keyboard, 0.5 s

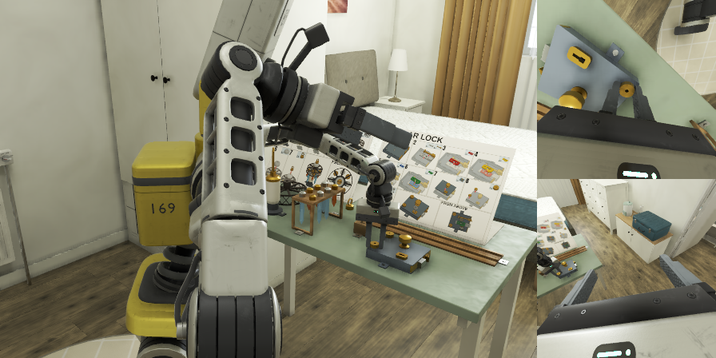R 142 161 601, 89 42 20, 31 -22 -92, 110. L 297 610 1148, 0 100 1, -96 0 29, 24. Base. Camera 652, 0 34 94, 100 0 0

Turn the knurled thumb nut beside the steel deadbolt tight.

L> e64 x11
